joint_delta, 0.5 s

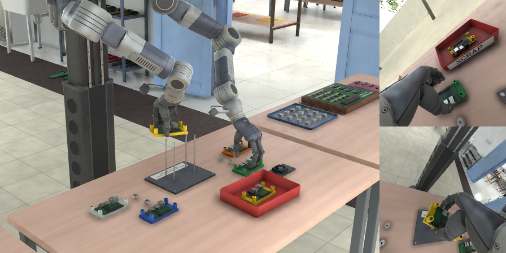R joints 20 93 -125 77 -39 71 59, 390 -87 1007, 0 0 -100, -91 42 0, 50, tips 15 13 125, 24 78 125, 6 78 125, -10 43 56, -22 42 51. L joints 53 55 -117 81 14 -43 72, 511 203 852, 0 0 -100, -100 -2 0, 63, tips 15 -8 125, 24 -86 125, 6 -86 125, -10 -40 66, -21 -39 59. Torso joints 733. Base. Camera 1613 -1261 1686, -64 68 -37, 72 69 1

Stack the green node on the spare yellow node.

R314452513374451600395485t502528495i499486498m499487496r500499501l500500500 L500500500501500500500501t500500500i500500500m500500500r500500500l500500500 B500500500
